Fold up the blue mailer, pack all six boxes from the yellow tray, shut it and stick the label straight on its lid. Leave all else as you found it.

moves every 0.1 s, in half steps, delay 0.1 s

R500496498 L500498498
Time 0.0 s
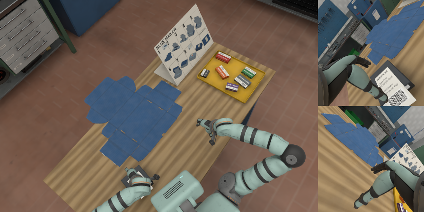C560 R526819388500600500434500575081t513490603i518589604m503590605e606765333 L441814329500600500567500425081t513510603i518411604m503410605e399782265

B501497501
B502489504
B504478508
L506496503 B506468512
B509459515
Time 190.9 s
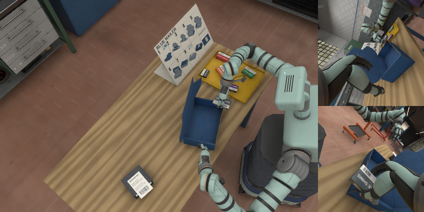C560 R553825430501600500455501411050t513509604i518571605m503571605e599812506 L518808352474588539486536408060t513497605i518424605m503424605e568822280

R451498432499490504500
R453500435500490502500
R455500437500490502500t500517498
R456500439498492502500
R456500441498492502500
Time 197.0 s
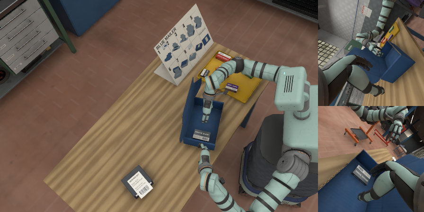C560 R532826412499600499464499407060t512503605i518576605m503576605e582813487 L518808353474588539486537408060t513497605i518424605m503424605e568823280

R540496599500516498500e564500574
R542496601500516498500e569498569
R540496599502518498500e574496563
R539496595502518498500e575494555
R537498592500518498500
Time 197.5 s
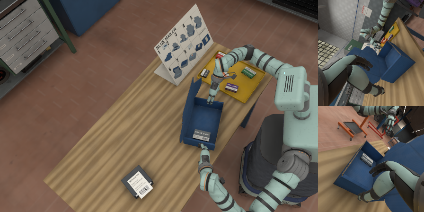C560 R542825439499600499450499413060t512503605i518576605m503576605e601813508 L518808353474588539486537408060t513497605i518424605m503424605e568823280

R535502592500522498500
R535504594500524498500
R536506598500528498500
R538510600500530500500e595486528
R538512600502532500500e592484519
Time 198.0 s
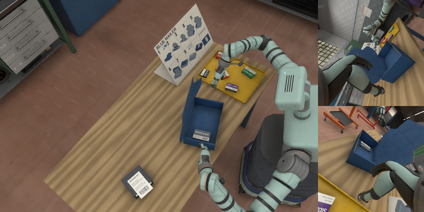C560 R552826465500600499433499426060t512503605i518576605m503576605e626809520 L518808353474588539486537408060t513497605i518424605m503424605e568823280

R535512596502532498500
R532512589500530498500
R529512581500526498500
R526510570502522500500e547500499
R521506550502518500500e531508498
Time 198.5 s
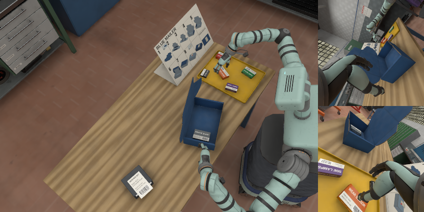C560 R561830491500600499415499448060t512503605i518576605m503576605e650804524 L518808353474588539486537408060t513497605i518424605m503424605e568823280

R511500522e508508499
Re496502501
R502498500
hold
hold
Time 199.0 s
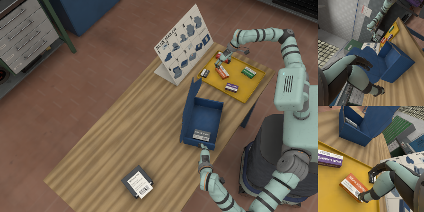C560 R564831499500600500410500457060t512503605i518576605m503576605e654806524 L518808353474589539486536408060t513497605i518424605m503424605e567823280

hold
hold
R502498498
R503498496
hold
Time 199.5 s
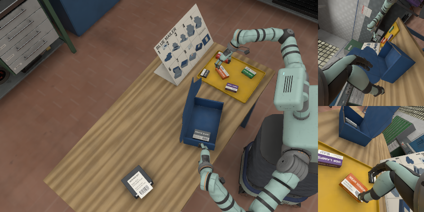C560 R564831499500600500410500457060t512503605i518576605m503576605e654806524 L518808353474588539486536408060t513497605i518424605m503424605e567823280

hold
hold
R504518499t501497500i500503500m500503500
R505540497500502500500
R505548497
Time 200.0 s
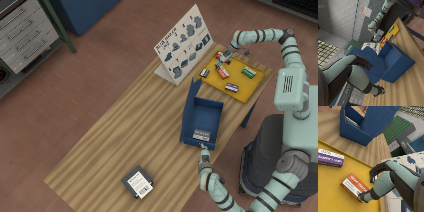C560 R564834499500600500410500457063t513502605i518577605m503577605e654807524 L518808353474588539486536408060t513497605i518424605m503424605e567823280

R505546497500502500500t500499500
R505542497
R504534499
R504528501
R502522500
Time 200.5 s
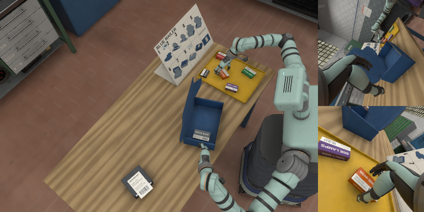C560 R565847498500600500409500458066t513500605i518578605m503578605e656814523 L518808353474588539486536408060t513497605i518424605m503424605e567823280

R502512498
hold
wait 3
R502496500
R500496500
R500496500
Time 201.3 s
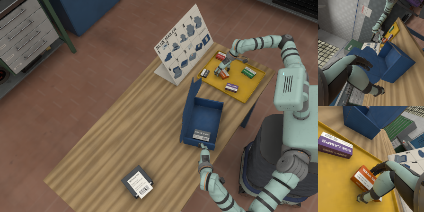C560 R565849498500600500409500458066t513500605i518578605m503578605e656816523 L518808353474588539486536408060t513497605i518424605m503424605e567823280

hold
hold
Rt500502500i500497500m500497500
Rt500505500i500495500m500495500
Ri500495500
Rt500505500i500495500m500495500
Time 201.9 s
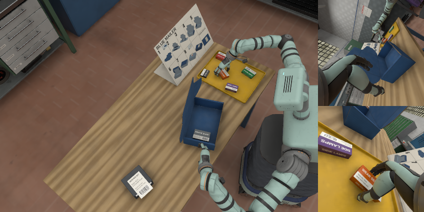C560 R564849498500600500409500458060t513503605i518575605m503575605e656816523 L518808353474588539486536408060t513497605i518424605m503424605e567823280

Rt500504500i500495500m500495500
Rt500504500i500495500m500495500
Rt500504500i500495500m500495500
Rt500504500i500495500m500495500
Rt500504500i500495500m500495500
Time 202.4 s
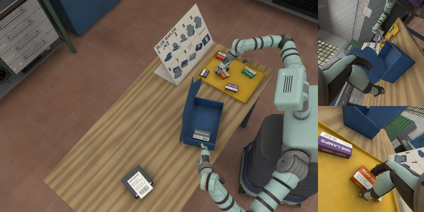C560 R564849498500600500409500458047t513509605i518568605m503568605e656816523 L518808353474588539486536408060t513497605i518424605m503424605e567823280

Rt500504500i500495500m500495500
Rt500501500i500499500m500499500
Rt500507499i500497499m500498499
Rt500514498i500493499m500497499
Rt501518497i500490498m501495498
Rt501516498
Rt501517497i499488498m500492498
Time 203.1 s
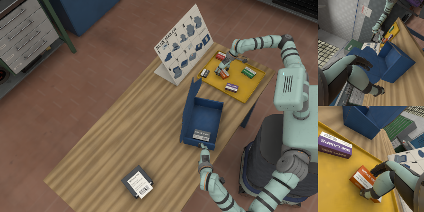C560 R564849498500600500409500458040t513512604i518564605m503565605e656816523 L518808353474588539486536408060t513497605i518424605m503424605e567823280

hold
hold
hold
hold
R502492500
R502470500
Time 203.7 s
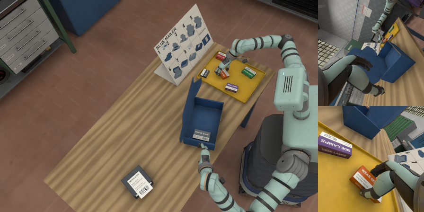C560 R564849498500600500409500458040t513512604i517564605m503564605e656816523 L518808353474588539486536408060t513497605i518424605m503424605e567823280

R502448498e490474503
R500446488500496500500
R495452479500492500500
R489460464500488500500
R483460447500482500500
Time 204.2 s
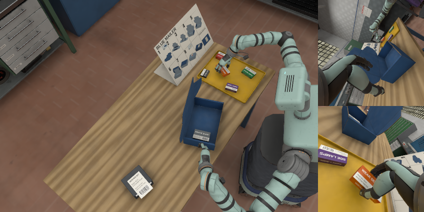C560 R564839497500600500410500456040t513512604i517564605m503564605e653810523 L518808353474588539486536408060t513497605i518424605m503424605e568823280

R477462432500478500500
R475464424500474502500e424508495
R472466413498472502500e414522492
R469470407498470502500e401522484
R467476406500470502500e398522475
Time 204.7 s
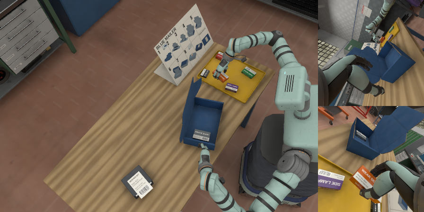C560 R557829477500600500422500437040t513512604i517564605m503564605e636807523 L518808353474589539486536408060t513497605i518424605m503424605e568822280

R467480406500472500500e400518467
R469484409498474500500
R470490415498476502500
R471494419498478502500
R471496421498480502500
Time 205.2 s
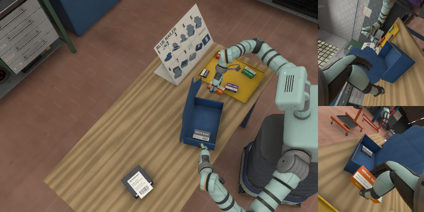C560 R547825452501600501441501419040t513512604i517564605m503564605e610811514 L518808353474589539486536408060t513497605i518424605m503424605e568822280

R469498421498482502500
R468500417500482502500
R468500417500482502500e431514433
R467500418498482502500
R469502423498484502500
